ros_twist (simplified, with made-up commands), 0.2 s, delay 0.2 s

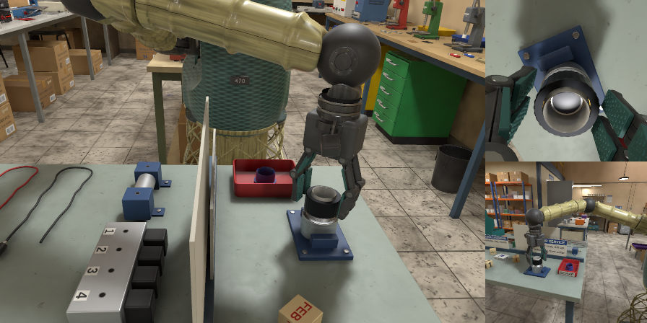R 800 119 943, 1 0 -100, -62 -79 0, 70. Base. Camera 1298 -52 1270, -88 6 -46, 5 100 4

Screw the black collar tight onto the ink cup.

twist: {linear: {x: -0.004, y: -0.001, z: 0.001}, angular: {x: 0.02, y: -0.01, z: 1.07}}
gripper: {position: 0.070}
cmd_vel: {linear: {x: 0.000, y: 0.000}, angular: {z: 0.00}}
